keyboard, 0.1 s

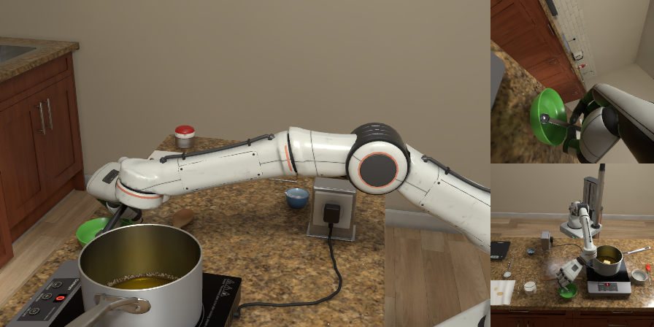R -262 637 1158, 12 81 57, -77 -28 57, 0, tips 24 50 155, 27 78 157, 9 63 93, -14 60 83, -31 58 75. Camera 696, 1 40 92, 100 -2 0

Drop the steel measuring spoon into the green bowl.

> z5 thumb 0 -3 0 index -1 6 0 middle 0 0 2 ring 0 -1 2 little 0 -1 2
